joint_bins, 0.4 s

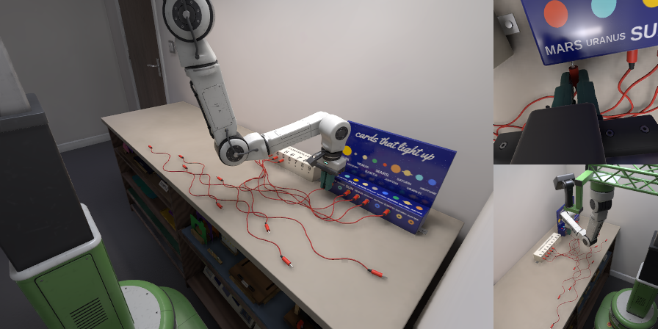R joints 38 8 -14 97 3 -102 -23, 695 -234 49, 6 0 -100, 0 -100 0, 10. Torso joints 586. Base. Camera -31 -629 576, 57 66 -50, 76 -65 0

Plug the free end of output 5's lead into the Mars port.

125 134 127 121 131 133 130 0 128 128 128 128
